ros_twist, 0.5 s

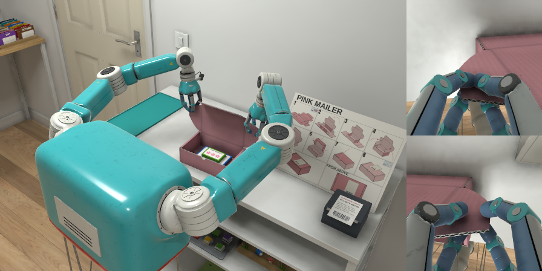R 591 -96 166, 1 17 -98, -61 -78 -15, 20, tips 0 -18 123, 18 0 123, 0 16 123, -17 0 123. L 557 185 166, -1 -18 -98, 78 -61 10, 1, tips 0 7 122, 7 0 123, 0 -7 123, -8 0 122. Base. Camera -468 -719 968, 64 53 -56, 64 -77 1

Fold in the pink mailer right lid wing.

right_twist: {linear: {x: 0.000, y: 0.000, z: 0.000}, angular: {x: 0.00, y: 0.00, z: 0.00}}
right_gripper: {position: 0.003}
right_thumb: {thumb_x: 0.000, thumb_y: 0.017, thumb_z: -0.001}
right_index: {index_x: -0.014, index_y: 0.000, index_z: 0.000}
right_middle: {middle_x: 0.000, middle_y: -0.014, middle_z: 0.000}
right_ring: {ring_x: 0.014, ring_y: 0.000, ring_z: 0.000}
left_twist: {linear: {x: 0.000, y: 0.000, z: 0.000}, angular: {x: 0.00, y: 0.00, z: 0.00}}
left_gripper: {position: 0.000}
left_thumb: {thumb_x: 0.000, thumb_y: 0.000, thumb_z: 0.000}
left_index: {index_x: 0.002, index_y: 0.000, index_z: 0.002}
left_middle: {middle_x: 0.002, middle_y: -0.002, middle_z: 0.002}
left_ring: {ring_x: -0.003, ring_y: 0.000, ring_z: 0.002}
cmd_vel: {linear: {x: 0.000, y: 0.000}, angular: {z: 0.000}}
